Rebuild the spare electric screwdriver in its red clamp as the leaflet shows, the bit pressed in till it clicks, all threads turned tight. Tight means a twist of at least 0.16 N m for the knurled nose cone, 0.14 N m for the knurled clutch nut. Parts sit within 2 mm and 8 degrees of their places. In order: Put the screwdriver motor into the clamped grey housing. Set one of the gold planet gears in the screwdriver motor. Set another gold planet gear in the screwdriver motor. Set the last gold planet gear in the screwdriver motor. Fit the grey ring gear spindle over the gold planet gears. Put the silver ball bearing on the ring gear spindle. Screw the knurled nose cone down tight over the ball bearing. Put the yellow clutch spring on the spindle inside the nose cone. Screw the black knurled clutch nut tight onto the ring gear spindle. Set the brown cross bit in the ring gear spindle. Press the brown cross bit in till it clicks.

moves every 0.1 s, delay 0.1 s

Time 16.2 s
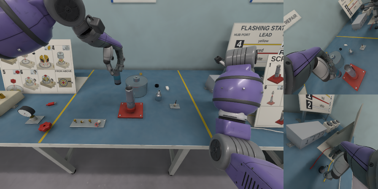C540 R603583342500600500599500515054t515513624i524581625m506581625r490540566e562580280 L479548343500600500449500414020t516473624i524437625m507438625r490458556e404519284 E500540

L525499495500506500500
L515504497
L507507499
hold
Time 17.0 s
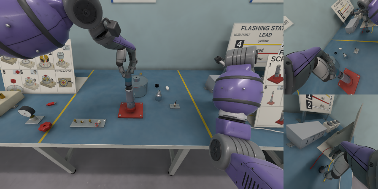C540 R603583342500600500599500515054t515513624i524581625m506581625r490540566e562580280 L486550342500600500445500417020t516473624i524437625m507438625r490458556e408519286 E500540

L500508499500504500500
L500509500500503500500
L500508501
L500511500
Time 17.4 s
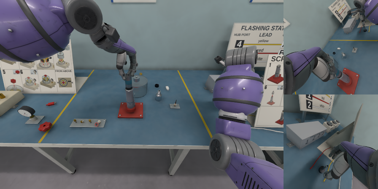C540 R603583342500600500599500515054t515513624i524581625m506581625r490540566e562580280 L486553341500600500441500419020t516473624i524437625m507438625r490458556e408520286 E500540

L499515500
L499516500
L500516500
L501516500
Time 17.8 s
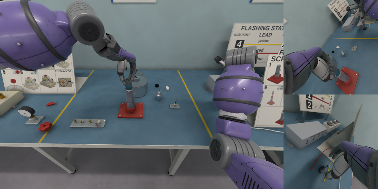C540 R603583342500600500599500515054t515513624i524581625m506581625r490540566e562580280 L486560341500600500441500419020t516473624i524437625m507438625r490458556e407524286 E500540

L500516500
L500512500
L500506500
hold
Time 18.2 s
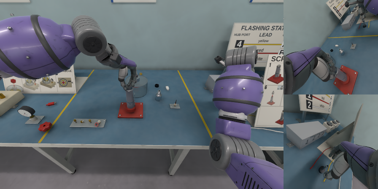C540 R603583342500600500599500515054t515513624i524581625m506581625r490540566e562580280 L486565342500600500441500419020t516473624i524437625m506438625r490458556e406527286 E500540

hold
Lt501494499i499503499m500502499
Lt499500500i500500501m500500501
L500499500t500501500i500499500m500499500
